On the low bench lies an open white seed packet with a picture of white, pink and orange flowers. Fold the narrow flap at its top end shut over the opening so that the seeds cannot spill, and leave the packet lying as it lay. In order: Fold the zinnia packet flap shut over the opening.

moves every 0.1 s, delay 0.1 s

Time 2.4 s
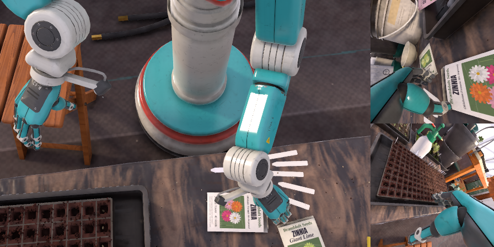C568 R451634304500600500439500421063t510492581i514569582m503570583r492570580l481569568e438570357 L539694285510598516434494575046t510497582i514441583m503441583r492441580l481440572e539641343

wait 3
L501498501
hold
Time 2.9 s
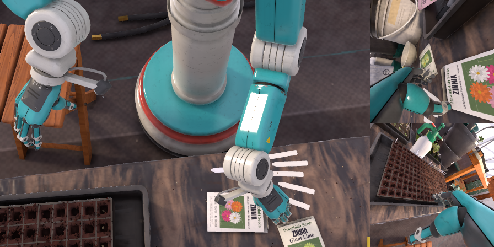C568 R451634304500600500439500421063t510492581i514569582m503570583r492570580l481569568e438570357 L539694285510598516434494575046t510497582i514441583m503441583r492441580l481440572e539641343

hold
hold
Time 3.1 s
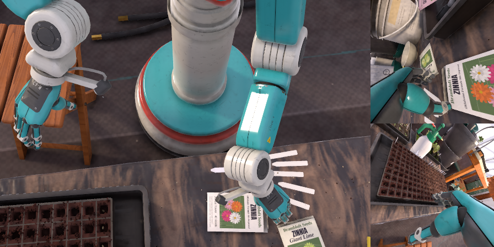C568 R451634304500600500439500421063t510492581i514569582m503570583r492570580l481569568e438570357 L540694285510598516434494575046t510497582i514441583m503441583r492441580l481440572e539641343

L500501501
L500503500
L500504500
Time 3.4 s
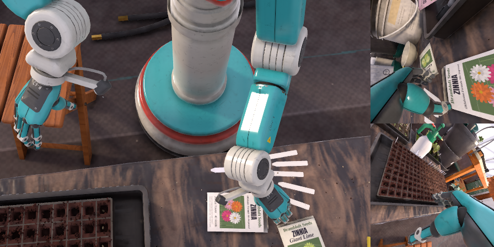C568 R451634304500600500439500421063t510492581i514569582m503570583r492570580l481569568e438570357 L540695285510598516435494575046t510497582i514441583m503441583r492441580l481440572e539641342

L501504500500500499500
L501505501
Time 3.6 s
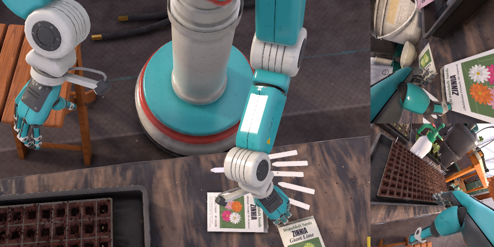C568 R451634304500600500439500421063t510492581i514569582m503570583r492570580l481569568e438570357 L540696285510598516434494575046t510497582i514441583m503441583r492441580l481440572e538641342

L501505501
L500504501
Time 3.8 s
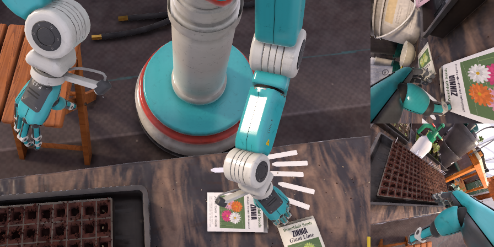C568 R451634304500600500439500421063t510492581i514569582m503570583r492570580l481569568e438570357 L540697285510598516434495575046t510497582i514441583m503441583r492441580l481440572e538641342

L500504501
L500504501
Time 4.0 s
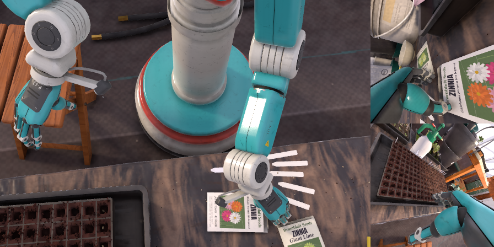C568 R451634304500600500439500421063t510492581i514569582m503570583r492570580l481569568e438570357 L540698285510598516435495575046t510497582i514441583m503441583r492441580l481440572e538641341

L500499501
hold
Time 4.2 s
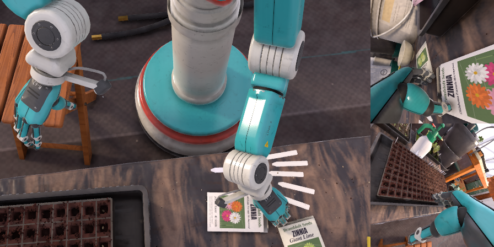C568 R451634304500600500439500421063t510492581i514569582m503570583r492570580l481569568e438570357 L540699285510598516435495575047t510498582i514441583m503441583r492441580l481440572e537641341

Lt500499500
hold
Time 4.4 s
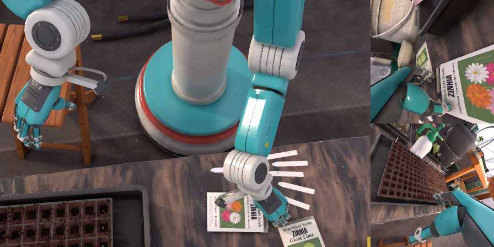C568 R451635304500600500439500421063t510492581i514569582m503570583r492570580l481569568e438570357 L540699285510598516435495575046t510497582i514441583m503441583r492441580l481440572e538641341

hold
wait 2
L500500500500503500500
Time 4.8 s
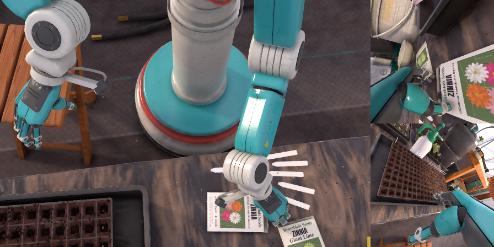C568 R451634304500600500439500421063t510492581i514569582m503570583r492570580l481569568e438570357 L540699285510598516434495575046t510497582i514441583m503441583r492441580l481440572e538641341

L499501500500506501500
L498500500499509500500
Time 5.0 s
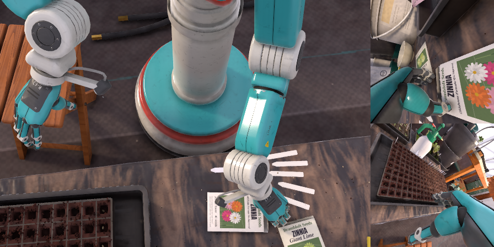C568 R451634304500600500439500421063t510492581i514569582m503570583r492570580l481569568e438570357 L540699284510598516438494578046t509498582i514441583m503441583r492441580l481440572e538641341

L497500500498511499500
L497500500496512498500
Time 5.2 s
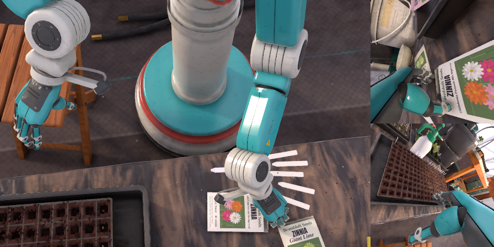C568 R451634304500600500439500421063t510492581i514569582m503570583r492570580l481569568e438570357 L539699284511598514442495581046t509497582i514441583m503441583r492441580l481440572e539641341

L498499500496511498500
L498499501496510498500t501499500
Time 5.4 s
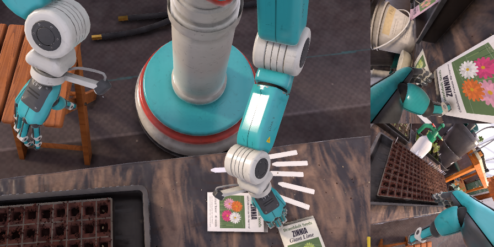C568 R451634304500600500439500421063t510492581i514569582m503570583r492570580l481569568e438570357 L539698284514599510451498587046t509497582i514441583m503441583r492441580l481440572e540641343

L498500501496509498500
L499500501496508498500t501499500
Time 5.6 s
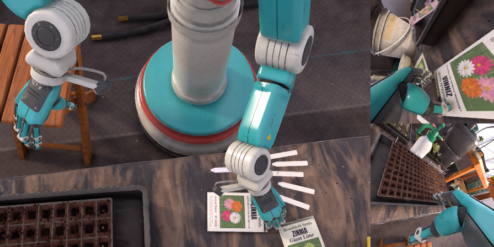C568 R451634304500600500439500421063t510492581i514569582m503570583r492570580l481569568e438570357 L538698284516599506457501590046t510497582i514441583m503441583r492441580l481440572e541641344

L499500501497507499500
L499500501498506499500
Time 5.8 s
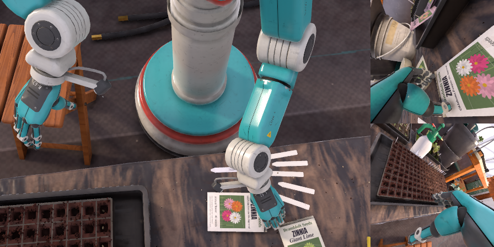C568 R451634304500600500439500421063t510492581i514569582m503570583r492570580l481569568e438570357 L538698284517599504460503592046t510498582i514441583m503441583r492441580l481440572e542640345

L499500501498505499500
L499501501499505500500
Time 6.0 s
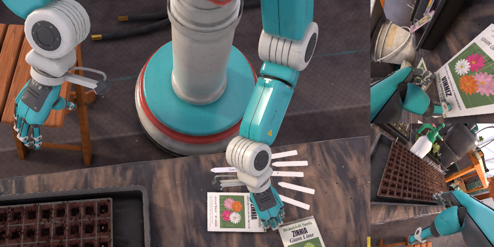C568 R451634304500600500439500421063t510492581i514569582m503570583r492570580l481569568e438570357 L538698284517599503464504593046t510497582i514441583m503441583r492441580l481440572e543640345

L499501500500506500500
L500501500500505500500
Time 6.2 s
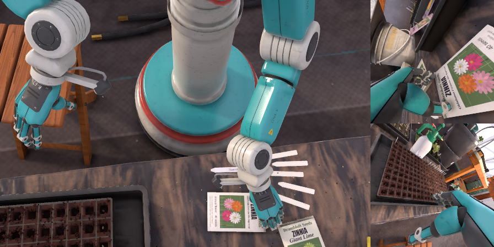C568 R451634304500600500439500421063t510492581i514569582m503570583r492570580l481569568e438570357 L537698283517599502468504595046t510497582i514441583m503441583r492441580l481440572e544640345

L500501500500504500500
L499501501501504500500
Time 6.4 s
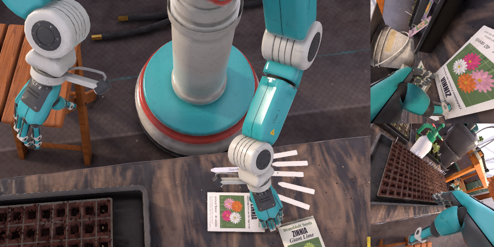C568 R451634304500600500439500421063t510492581i514569582m503570583r492570580l481569568e438570357 L537698283517599502470503595047t510498582i514441583m503441583r492441580l481440572e544640345

L499501501502504500500
hold
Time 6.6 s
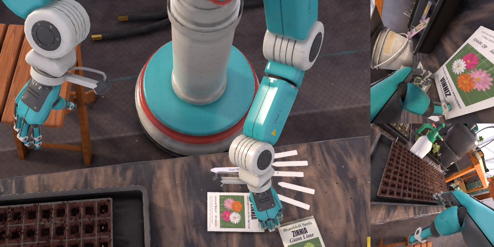C568 R451634304500600500439500421063t510492581i514569582m503570583r492570580l481569568e438570357 L537698283517599503474502596046t510497582i513440583m503441583r492441580l481440572e545640345

L500501500501501500500
L500499501
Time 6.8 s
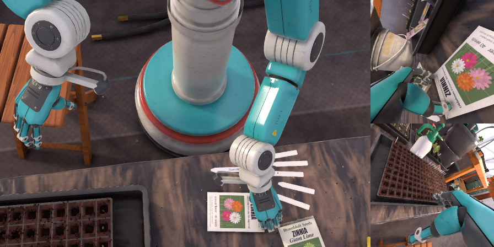C568 R451634304500600500439500421063t510492581i514569582m503570583r492570580l481569568e438570357 L537698283517599503474502597046t511497582i513440583m503441583r492441580l481440572e545640345

L500495501t499500500i502501500
L500489501
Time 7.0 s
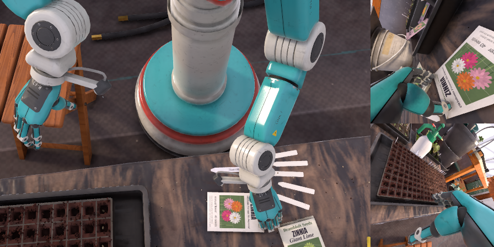C568 R451635304500600500439500421063t510492581i514569582m503570583r492570580l481569568e438570357 L537697283517599503475501597046t510497582i514441583m503441583r492441580l481440572e546640345

L500485501
L500489501
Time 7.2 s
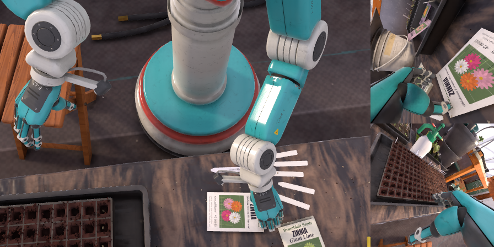C568 R451634304500600500439500421063t510492581i514569582m503570583r492570580l481569568e438570357 L537694283517599504474501597045t510497582i514442583m503441583r492441580l481440572e547639346

Li499499500
hold
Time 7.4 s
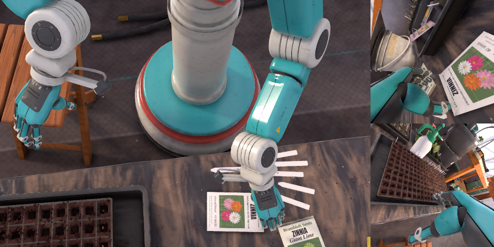C568 R451634304500600500439500421063t510492581i514569582m503570583r492570580l481569568e438570357 L537694283517598504475501597046t510497582i514441583m503441583r492441580l481440572e547639346

hold
L500490501t500511499i500490500m500489500r500489500l500491496
L499478502i500490499
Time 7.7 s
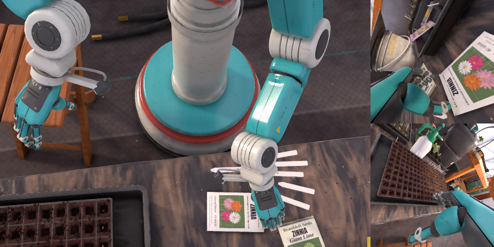C568 R451634304500600500439500421063t510492581i514569582m503570583r492570580l481569568e438570357 L537693283517598504475501597047t510497582i514440583m503441583r492440580l481440572e548639346

L498466506
L498458511
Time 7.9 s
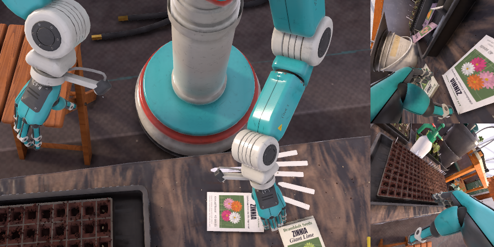C568 R451634304500600500439500421063t510492581i514569582m503570583r492570580l481569568e438570357 L537688284517599504475501597063t510506581i514432583m503432583r492431580l481432568e550638348

L497456516e514494509
L495458519
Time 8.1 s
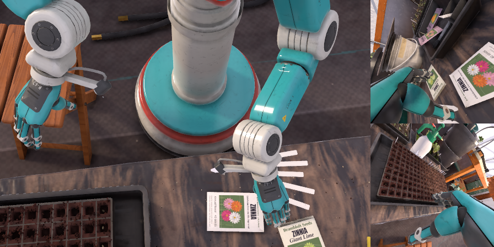C568 R451634304500600500439500421063t510492581i514569582m503570583r492570580l481569568e438570357 L536678286517599503474501597063t510507581i513433583m503431583r492430580l481431568e553637351

L495468519
L496478515
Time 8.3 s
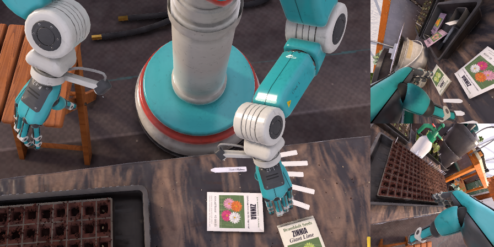C568 R451634304500600500439500421063t510492581i514569582m503570583r492570580l481569568e438570357 L535670290517599503475501597063t510508581i513433583m503430583r492430580l481431568e555636353

L498489509
hold
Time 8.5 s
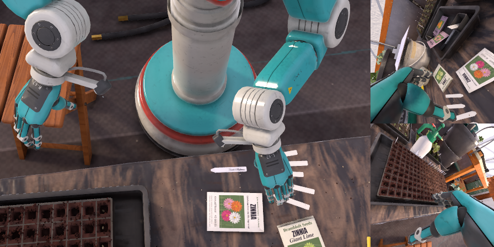C568 R451634304500600500439500421063t510492581i514569582m503570583r492570580l481569568e438570357 L535666293517599503474501597063t510508581i513433583m503430583r492430580l481431568e555636354

L500499501
hold
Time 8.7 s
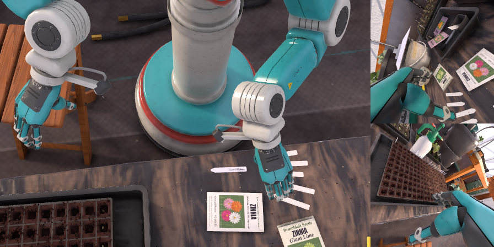C568 R451634304500600500439500421063t510492581i514569582m503570583r492570580l481569568e438570357 L535666293517599503474501597063t510508581i514433583m503430583r492430580l481431568e555636354

hold
hold
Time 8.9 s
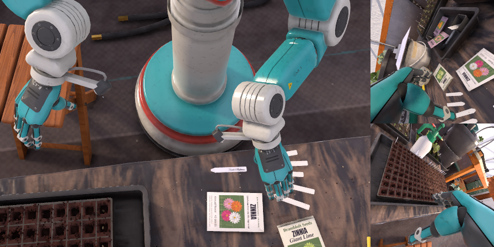C568 R451634304500600500439500421063t510492581i514569582m503570583r492570580l481569568e438570357 L535666293517599504474501597063t510508581i514432583m503430583r492430580l481431568e555636354

hold
hold
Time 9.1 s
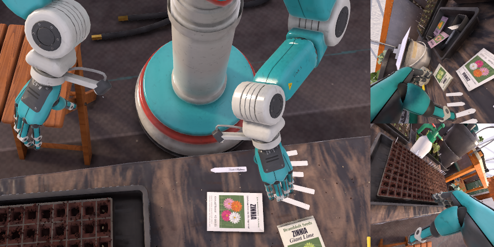C568 R451634304500600500439500421063t510492581i514569582m503570583r492570580l481569568e438570357 L535666293517599504474501597063t510508581i514432583m503430583r492430580l481431568e555636354

hold
hold
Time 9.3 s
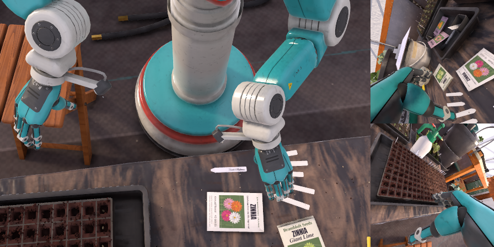C568 R451634304500600500439500421063t510492581i514569582m503570583r492570580l481569568e438570357 L535666293517599504474501597063t510508581i514432583m503430583r492430580l481431568e555636354

done
